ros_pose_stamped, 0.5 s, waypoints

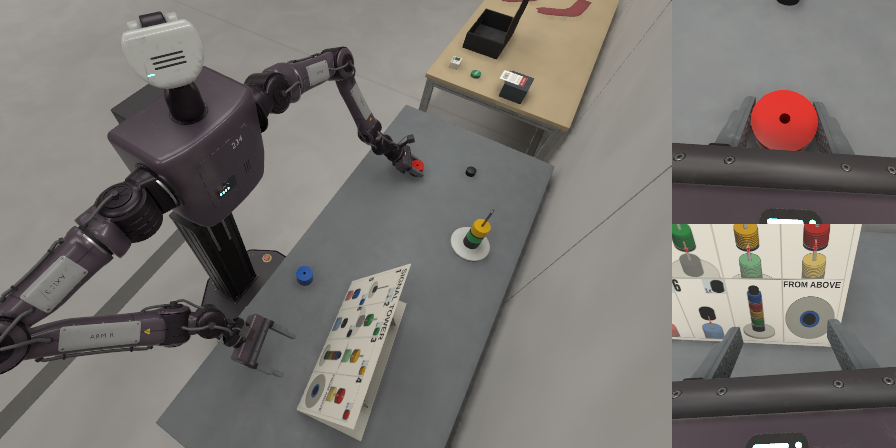R 436 -237 991, 78 24 -58, 29 -96 0, 85. L 425 664 822, 70 41 -59, 51 -86 0, 55. Base. Camera 635 -356 1937, -27 46 -85, 84 54 3
right_pose: {position: {x: 0.4357, y: -0.2373, z: 0.9906}, orientation: {x: -0.880, y: -0.131, z: -0.451, w: 0.067}}
right_gripper: {position: 0.0846}
left_pose: {position: {x: 0.4246, y: 0.6643, z: 0.8222}, orientation: {x: -0.859, y: -0.236, z: -0.438, w: 0.121}}
left_gripper: {position: 0.0550}
base: {forward: 0.0000, left: 0.0000, turn_left: 0.000}

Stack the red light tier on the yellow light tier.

right_pose: {position: {x: 0.4355, y: -0.2372, z: 0.9908}, orientation: {x: -0.880, y: -0.131, z: -0.451, w: 0.067}}
left_pose: {position: {x: 0.4516, y: 0.6461, z: 0.8948}, orientation: {x: -0.861, y: -0.222, z: -0.444, w: 0.114}}
left_gripper: {position: 0.0492}
